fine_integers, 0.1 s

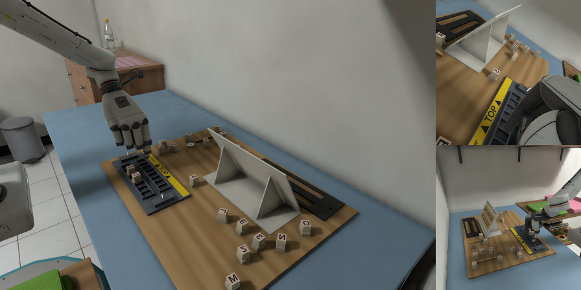R 520 -65 79, 7 0 -100, 3 -100 0, 26, tips 21 33 176, 22 99 178, 8 62 105, -14 57 93, -30 56 85. Base. Camera 295 -806 511, 51 71 -49, 81 -58 0
52021,-6477,7879,31358,418,1140,2592,2146,3346,17645,2215,9936,17809,850,6201,10522,-1401,5729,9349,-3009,5559,8459,0,0,0

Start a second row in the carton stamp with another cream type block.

56438,-3254,7820,31436,1322,649,2594,2162,3318,17649,2165,9985,17808,787,6236,10487,-1414,5787,9289,-2967,5566,8462,-3,1,0
